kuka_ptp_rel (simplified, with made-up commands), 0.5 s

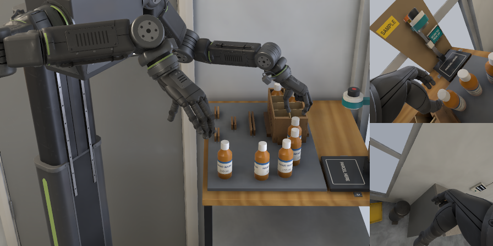R joints 118 58 -110 117 -107 68 -117, 524 -216 469, 0 0 -100, 100 0 0, 81, tips 13 -10 103, 18 89 104, 3 90 105, -11 90 102, -24 88 86. L joints -8 37 14 97 29 -59 16, 453 474 164, 1 1 -100, -94 -34 -2, 34, tips 13 -16 104, 20 -63 106, 6 -62 105, -8 -34 56, -17 -33 50. Torso joints 913. Base. Camera 1107 -1042 1044, -51 70 -49, 82 57 -3

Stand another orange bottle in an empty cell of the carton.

R: PTP_REL {A1 -0.02, A2 0.02, A3 -0.01, A4 -0.05, A5 0.01, A6 -0.03, A7 -0.05}
L: PTP_REL {A1 0.10, A2 -0.07, A3 -0.15, A4 -0.15, A5 -0.13, A6 0.10, A7 0.04}
L: GRIP(33.8)
